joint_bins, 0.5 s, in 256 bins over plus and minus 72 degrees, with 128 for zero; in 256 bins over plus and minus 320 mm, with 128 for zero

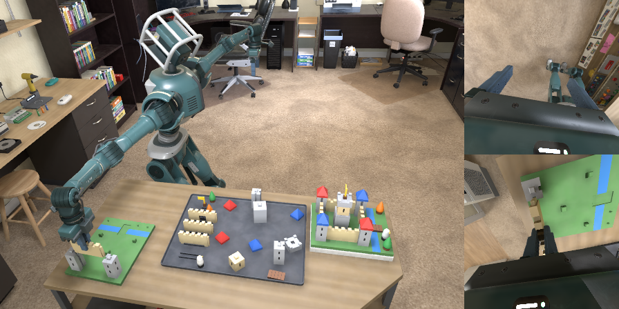R joints 110 111 -77 36 -121 102 102, 2 -819 146, 0 0 -100, 2 100 0, 11. L joints 121 71 -88 110 -69 115 -135, 358 342 315, 0 0 -100, 0 -100 0, 110. Torso joints 412. Base. Camera 693 -1435 1006, -22 79 -57, 97 23 -5

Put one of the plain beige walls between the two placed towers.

130 128 124 127 129 126 128 0 128 128 128 128 128 128 128 255 128 128 128 128
